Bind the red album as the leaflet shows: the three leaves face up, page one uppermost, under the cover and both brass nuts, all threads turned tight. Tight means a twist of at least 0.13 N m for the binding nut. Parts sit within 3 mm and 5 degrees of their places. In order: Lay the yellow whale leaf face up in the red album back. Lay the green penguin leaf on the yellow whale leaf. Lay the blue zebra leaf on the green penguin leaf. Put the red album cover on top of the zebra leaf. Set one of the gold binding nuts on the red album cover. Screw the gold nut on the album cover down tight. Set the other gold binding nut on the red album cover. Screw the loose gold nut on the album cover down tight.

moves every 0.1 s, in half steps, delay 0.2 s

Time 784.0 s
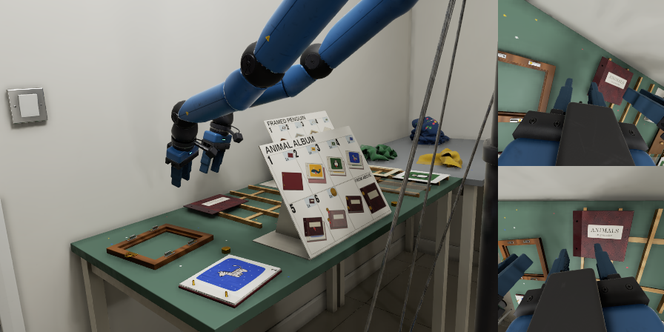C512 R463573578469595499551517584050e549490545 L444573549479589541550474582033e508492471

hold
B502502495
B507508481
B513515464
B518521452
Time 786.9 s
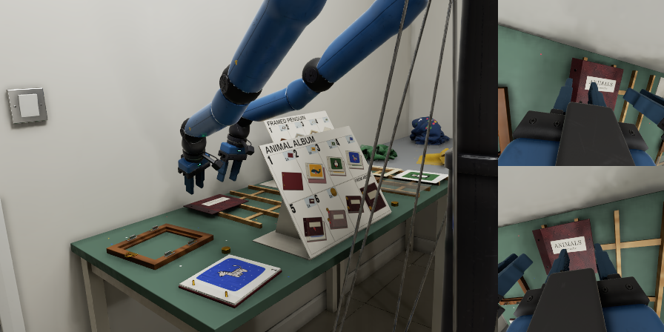C512 R475588601470595506568517572050e551503551 L450588576488589544567474570033e496505487

R500536500e503546497 L500536500e502546496
R500524500e508552493 L502526501e506552492
R501510498
L501500498
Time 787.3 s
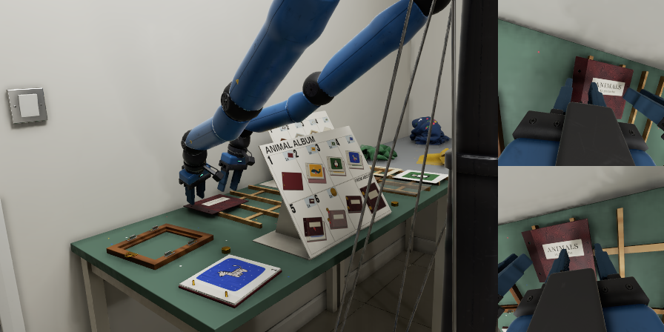C512 R475597601470595506568517572050e552514550 L450597576488589544567474570033e497515487

hold
hold
hold
R501508498 L503506499
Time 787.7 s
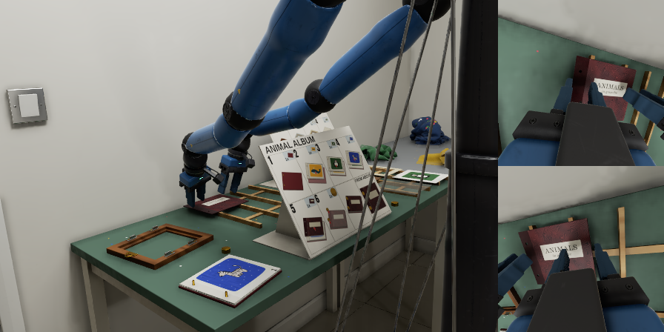C512 R475597600470595506568517572050e552514550 L450597575488589544567474570033e497516486

R500516496 L503512497
R503518493 L507518494
R507518490 L508520493
R505516489 L509516495
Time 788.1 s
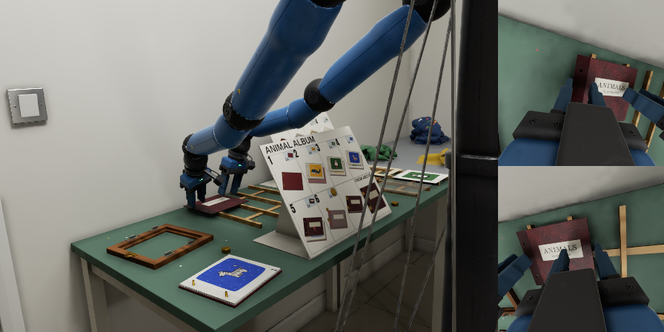C512 R475599600469595506568517572050e551513550 L451599575488589544567474570033e497516486

R499508493 L508506502
R496502494 L506502505
R494500493 L506500505
R496500494 L506500505
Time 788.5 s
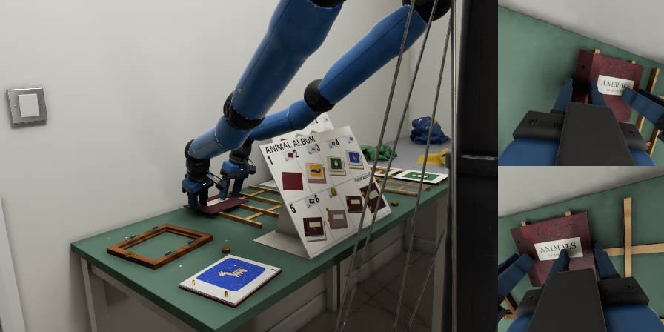C512 R475602598469595506568517572050e551514550 L453602575488589544567474570033e497515487

R494500493
hold
hold
hold
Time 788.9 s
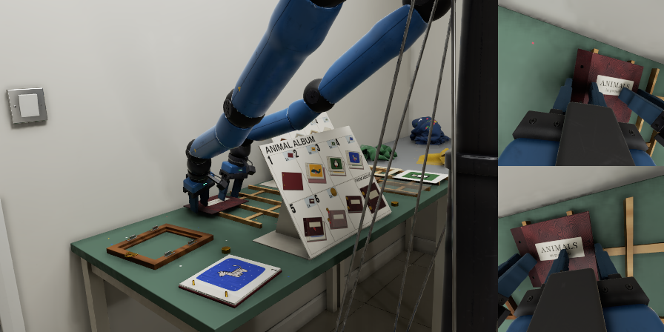C512 R475602598470595507568516572052e551514549 L453602575488589544566475570034e497515488

R496496494e501498498 L506496505e503498499
R496486494e501486498 L506484505e503488499
R496470494e500470500 L506468505e503472499
R496454494e504468495 L507454503e504470495
R497446492e508472493 L508446502e509474491
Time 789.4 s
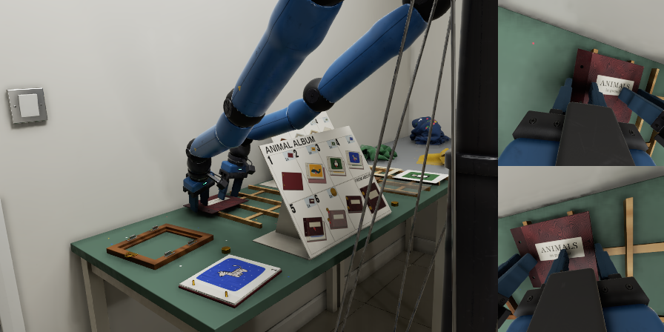C512 R475599598470595507568516572052e551511549 L453599575488589543566475570035e498512488

R496450494e504468495 L507450503e505468494
R496458494e501462498 L506458505e502462501
R495464496e498460499 L506462505e501460503
R495464496e498460499 L506462505e502460501
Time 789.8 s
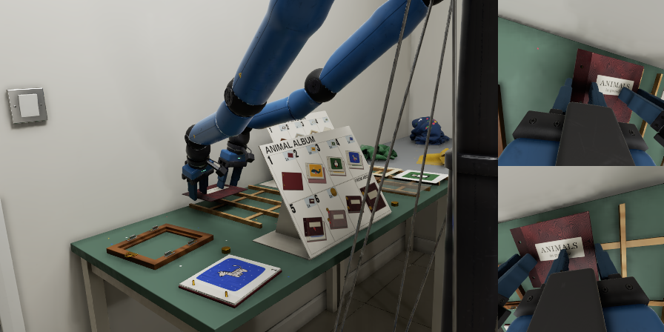C512 R475588598470595507568516572052e552504548 L453588575487589543567475570034e498505486

R496460494e500462500 L506460505e502460501
R496458494e501460498 L507460503e502460501
R496466494e494452504 L507466503e497452507
R496482494e490454507 L507480503e494454513
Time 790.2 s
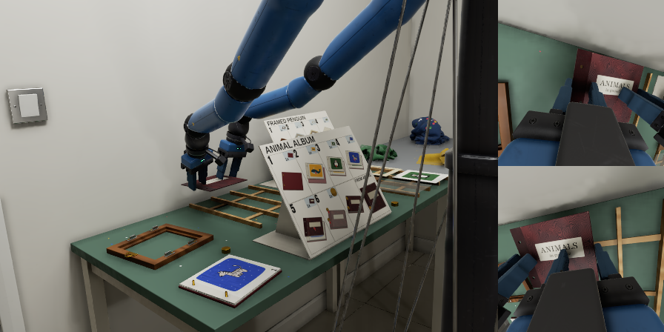C512 R475581598470595507568516572052e552495548 L453581575488589543567475570035e498496486

hold
hold
hold
hold
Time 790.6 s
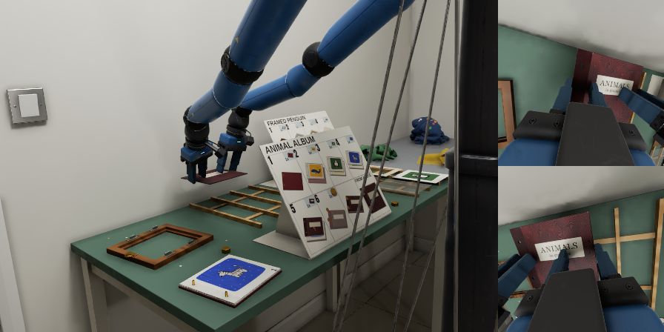C512 R475578598470595507568516572052e551489549 L453578575488589543566475570034e498490488

hold
hold
hold
B499501501
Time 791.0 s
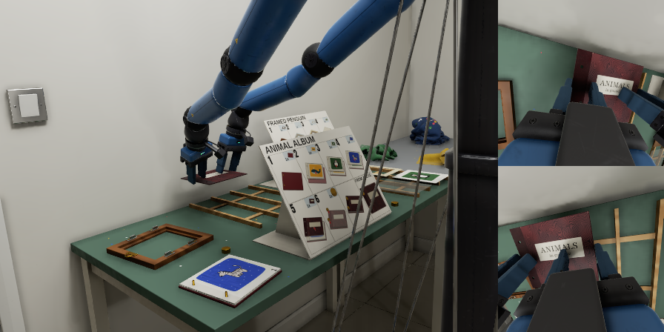C512 R475578598470595507568516572052e551489549 L453578575488589543566475570034e498490488

B499502502
B498503502
B497504502
B496505503
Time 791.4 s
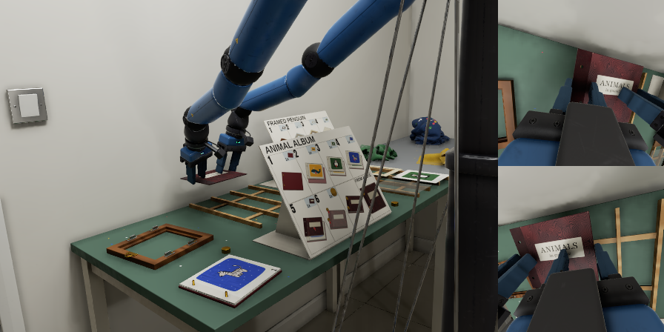C512 R475578597470595506568516572052e550489548 L452578574487589543566475571034e497490486

B496505504
B495505504
B495506505
B494507505
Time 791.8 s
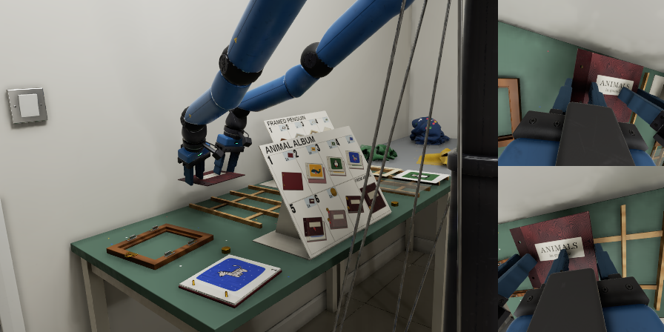C512 R473578593470595506567516573052e549489545 L451577570487589543566475571034e497490483

B494508505
B494508506
B494508506
B493508506
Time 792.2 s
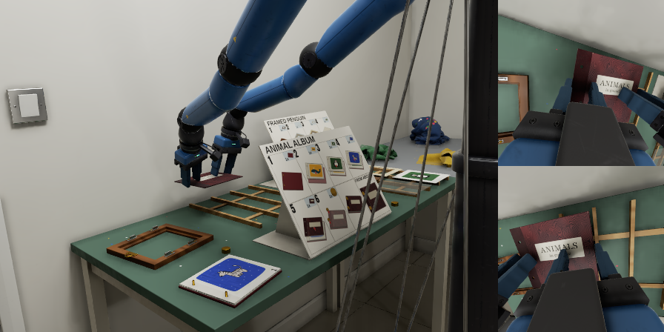C512 R471578587470595506566516574052e547489540 L449577564486589543564475572034e496490477

L506498505 B493508506
B494508506
B494508505
B494507505
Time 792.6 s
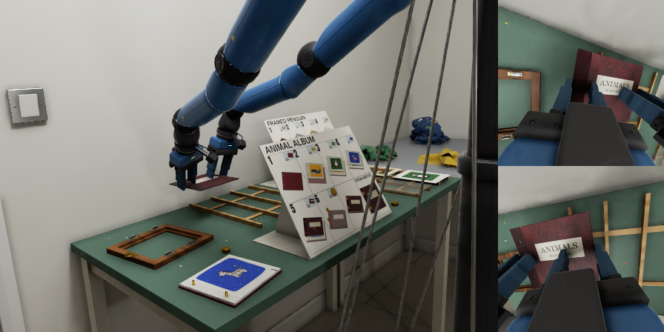C512 R467578579470595505564516575052e545489535 L446577555485589543563475574034e495490471

B494507505
B495506505
B495506505
B496505504
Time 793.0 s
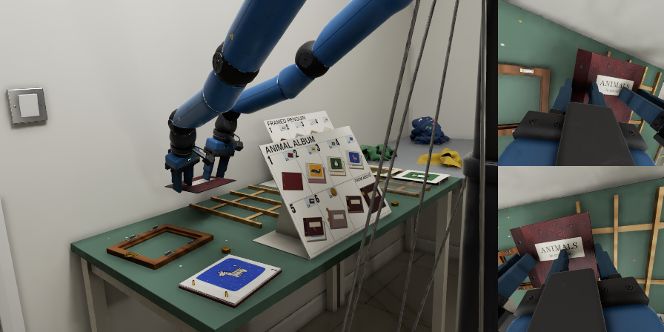C512 R465578573470595505563516576052e543489530 L444578549485589543562475575034e495490465

B496505503
B497504503
B498503502
B499501501
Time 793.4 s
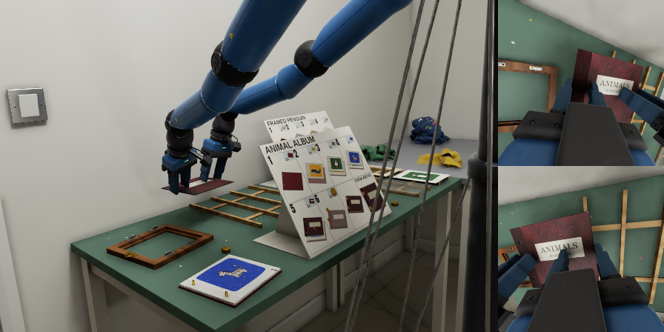C512 R464578570470595504562516577052e542489527 L443578545484589542561475575034e494490461

hold
B499501501
hold
B498502502
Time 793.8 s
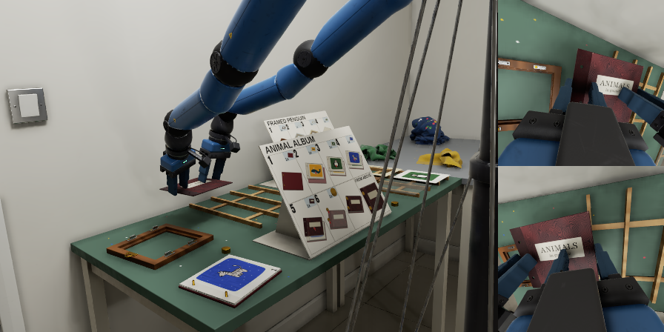C512 R463578569470595504562516577052e542489526 L443578544484589542561475575034e494490461

B497504503
B496506504
B495506504
B494506505
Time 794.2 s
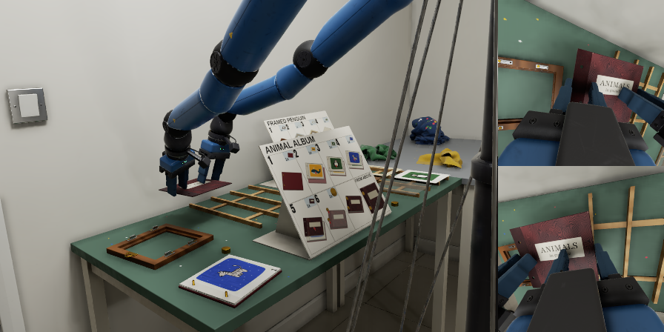C512 R462578566470595504561516577052e541489524 L442578541484589542560475576034e494490458

B494507505
B494508505
B494508505
B494507506
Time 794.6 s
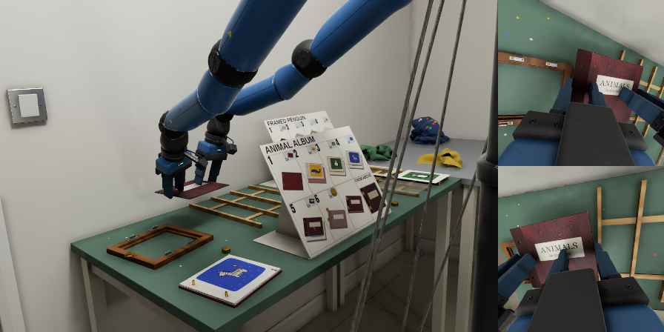C512 R460578559470595503560516578052e540489519 L440577535483589542559475577034e494490452

B494507506
B494507505
B495506504
B496505504
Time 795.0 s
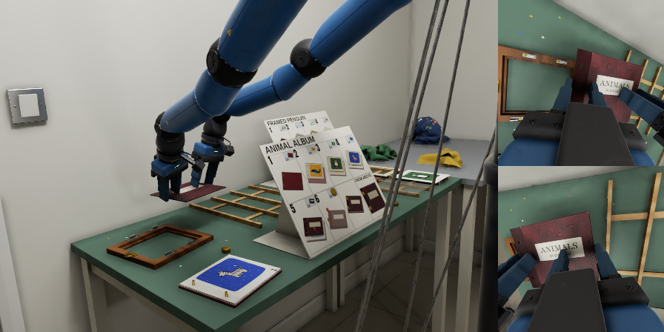C512 R458578553470595503559516579052e539489514 L439578528482589542558475578034e493490447

B497504503
hold
hold
hold
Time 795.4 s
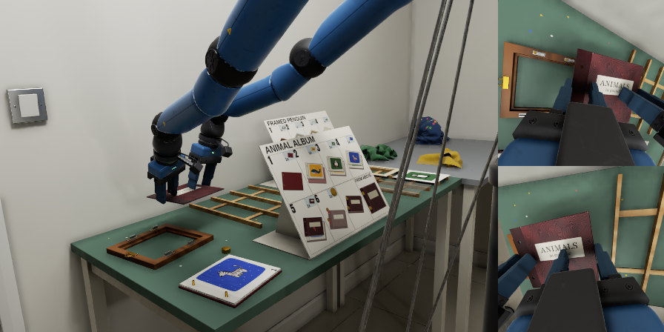C512 R457578550470595503558516580052e538489512 L438577524482589542557475578034e493490444

R498498492 L507498504
R501498484 L508498495
R503498473 L512498484
R504496463 L514496473
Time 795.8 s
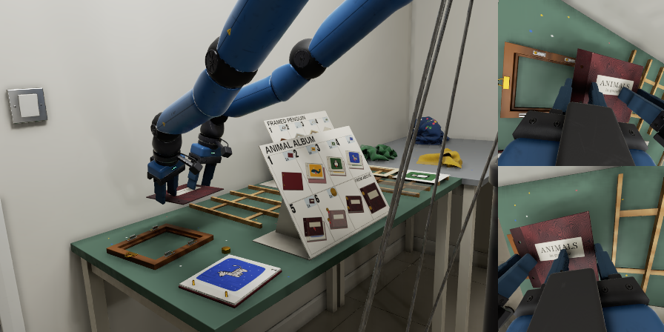C512 R457578549470595503558516580052e539491511 L438578524482589541557475578034e494493442

R509496447 L519496458
R514498433 L523498444
R519498420 L526498432
R521496409 L530498422
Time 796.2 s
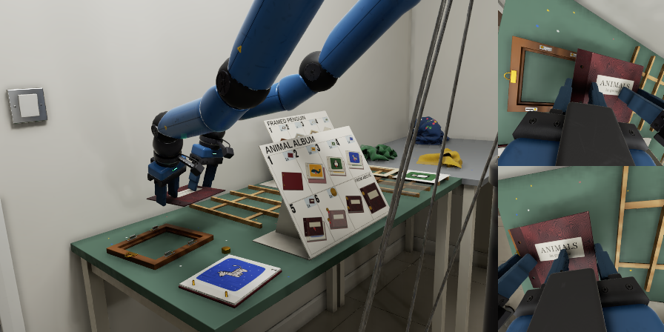C512 R460578541470595503558516580052e547502503 L440577516482589541557475578034e502506430

R524498404 L531498416
R525498400 L532498411
R524498397 L533498410
R525498400 L533498410
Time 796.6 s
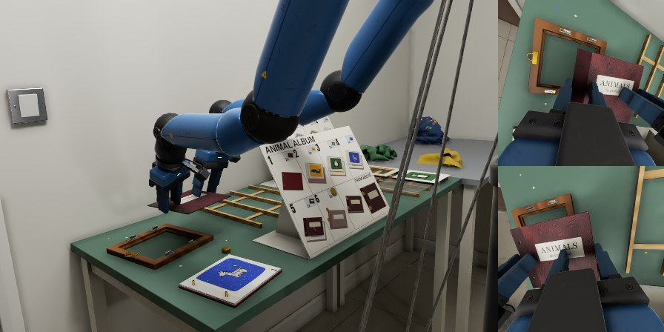C512 R466577520470595503558516580052e558513491 L447577495482589542557475578034e513517413

R526500401 L536500412
R530504403 L539506416
R534512411 L543514420
R540520417 L550522427
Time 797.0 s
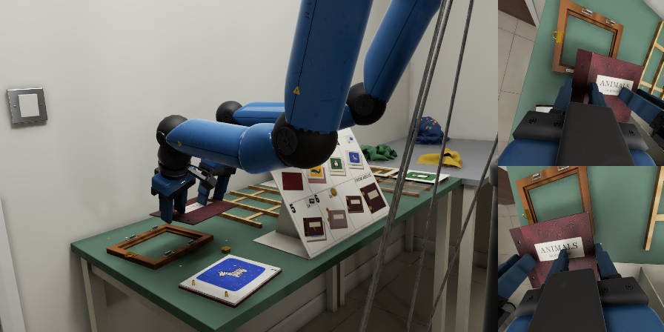C512 R472577502470595503558516580052e569518482 L453577477482589542557475578035e525523398

R549530425 L557532434
R554540432 L564540443
R558544437 L566546447
R558544442 L566548451
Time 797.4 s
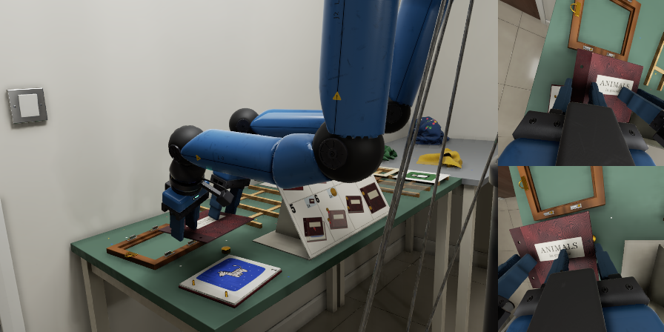C512 R482583486470595503558516580052e581522477 L463583461482589542557475578035e539524387

R548538450 L558540461
R537532459 L546532468
R524522470 L532522480
R513512480 L521514489
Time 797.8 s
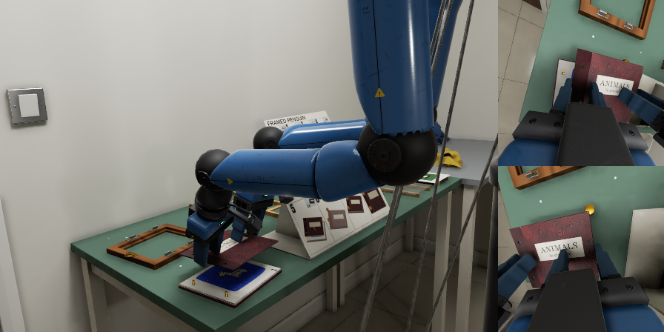C512 R496593475470595503558516580052e592524475 L476593449482589542557475578035e550523379

R503504488 L512508496
hold
hold
hold
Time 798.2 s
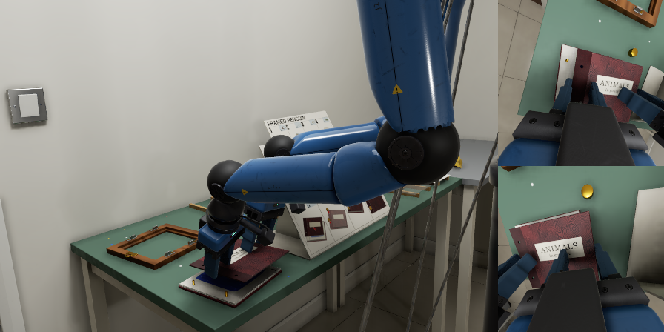C512 R498595473470595503558516580052e594524475 L479595447482589542557475578035e552522377

R489500491 L497502501
R482504487 L490506496
R474510481 L484510492
R469512481 L479514489
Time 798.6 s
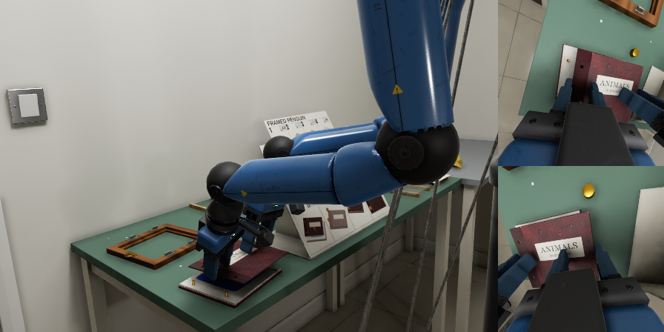C512 R496596471470595503558516580052e593524475 L477596446482589542557475578035e552523378

R475512484 L484516492
R484512488 L494516499
R491512492 L501512503
R494510494 L503510502
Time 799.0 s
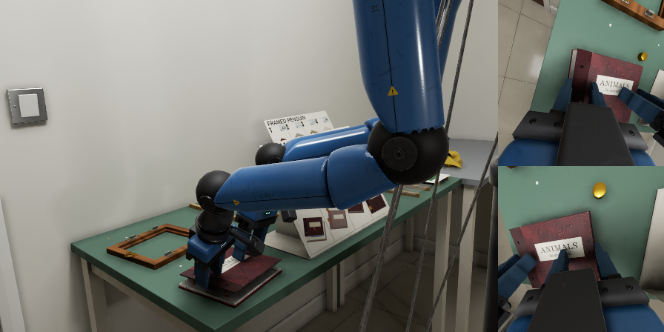C512 R493600469470595503558516580052e588523475 L473599444482589542557475578035e550523381

R494506494 L505508503
R494502494 L504506505
L502504504
hold
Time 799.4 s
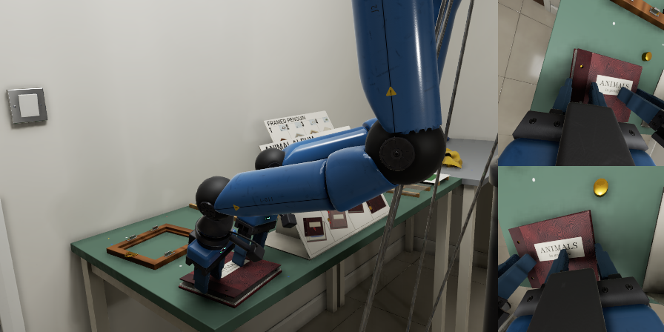C512 R493602469470595503558516580052e587523474 L473601444482589542557475578035e549523381

R494498494
hold
hold
hold
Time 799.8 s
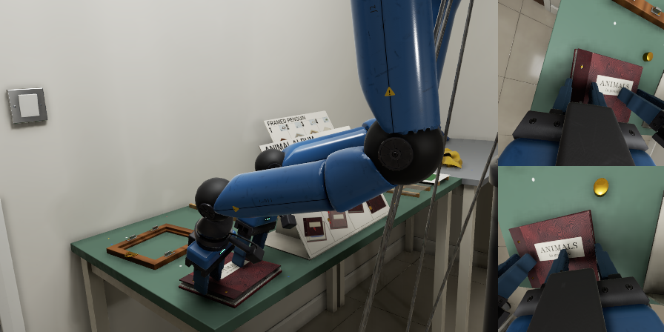C512 R493602469470595503558516580052e587523474 L473601444482589542557475578034e549523381

R495496497 L503500502
R497496498 L502500501
R498496499 L501500498
R499496502499498502500 L499498497
R502496504 L498496496
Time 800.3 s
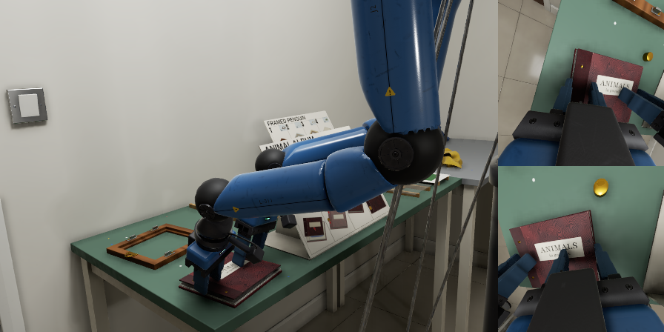C512 R493602469470595503558517580050e587523475 L473601444482589542557475578033e549523381

R504488505 L496486495500498500500
R504478505 L497478498
R504472500500502504500 L494474506498494496500
R505470496498504511460 L485472517496488491509
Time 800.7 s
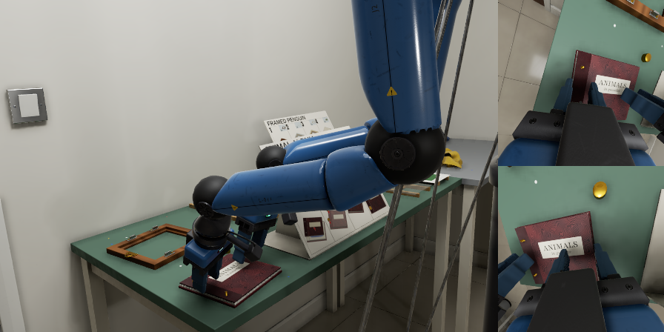C512 R493599470469595502557517580050e589524475 L473599443482589542556474579033e550523381

R505474492498504518460 L477478533491478485500
R508480486500506523460 L470488545487468480500
R509486482498508529460 L461498558483460478500
R510490480498508534500 L460506567483452475500
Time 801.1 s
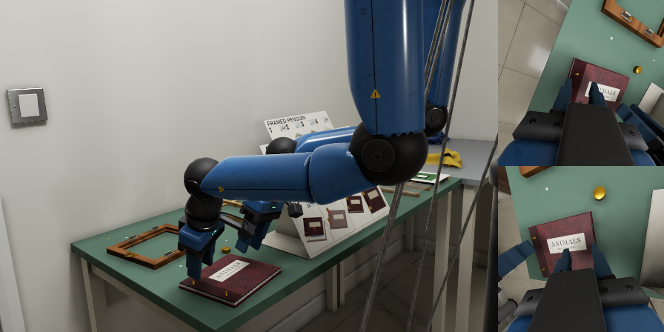C512 R495593468455589503558527577019e598524475 L467594451486594531535475590042e541524386

R509494482497508531500 L470508571483444475500
R508496484497506527500 L488506573483438478500
R507498488496504521500 L512506576486428482500
R505498492497502512500 L533506579487418483500
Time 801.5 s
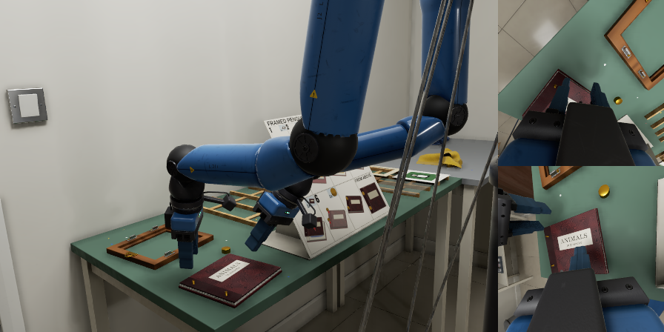C512 R497592464437577504554541574000e608524477 L462596467494599514489485598042e523522402

R503498495499500506500 L550506578491412485500
R501500498501500503500 L560504578493410489500
L558506569494420491500
L550504560494432494500
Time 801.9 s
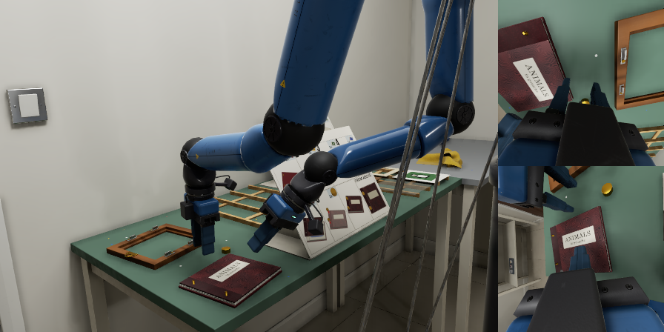C512 R497591463433574504553544573000e611524478 L471598483498600504435495576042e517517417

L535502543495450497500
L521502527497468498500
R500498500 L511500512501484498500
hold
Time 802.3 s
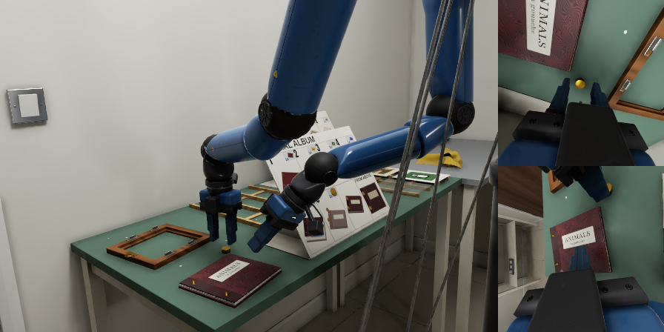C512 R497592463433574504553544573000e611524478 L480599493500600500410500544042e516513427

L501500498500498500500
hold
hold
L500508500
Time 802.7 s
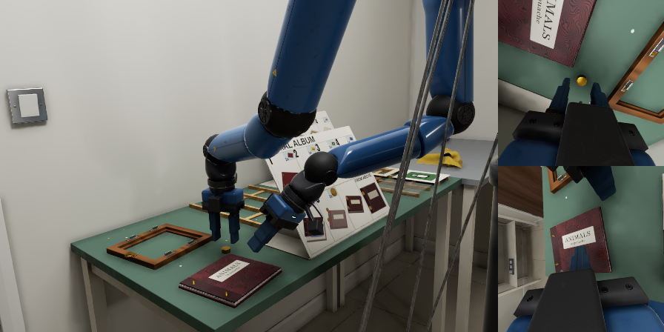C512 R497591463433574504553543573000e611524478 L480598493500600500409500542042e516513427

L499518502
L499526502
L499530502
L499524502
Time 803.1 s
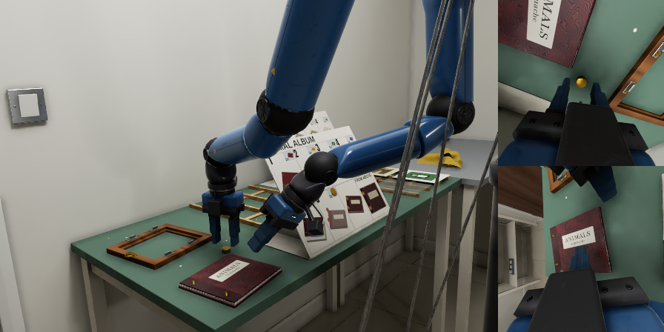C512 R497591463433574504553543573000e611524478 L480602493500600500410500543042e515511429

R500500500 L500514500
hold
hold
L500500500500500500460
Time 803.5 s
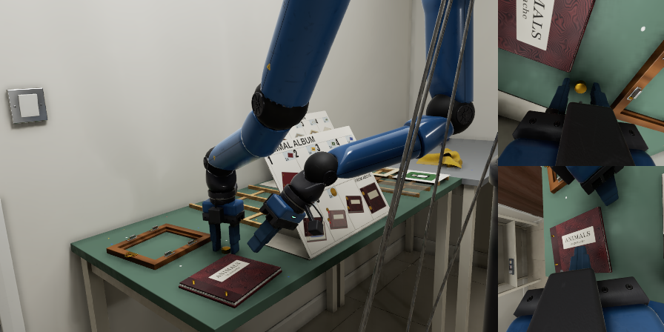C512 R497591463433574504553544573000e611524478 L480606494500600500410500543042e514510432

L500500500500500500460
L500500500500500500460
hold
hold
L500498500500500500473
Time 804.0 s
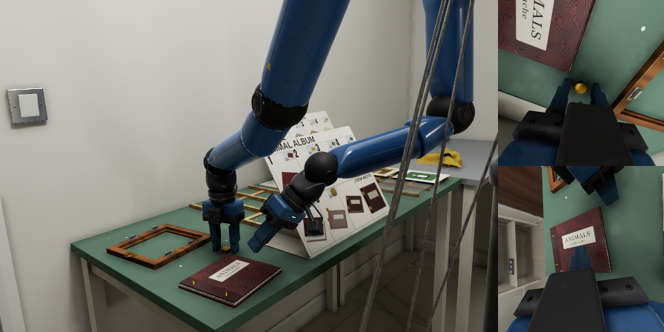C512 R497591463433574504553544573000e611524478 L480606494500600500410500543034e514510432

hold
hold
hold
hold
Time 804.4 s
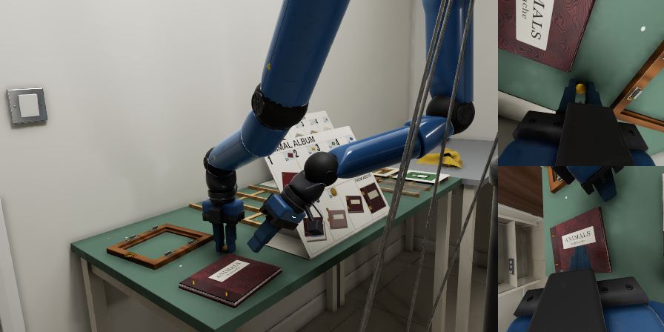C512 R497591463433574504553544573000e611524478 L480606494500600500410500543022e514510432

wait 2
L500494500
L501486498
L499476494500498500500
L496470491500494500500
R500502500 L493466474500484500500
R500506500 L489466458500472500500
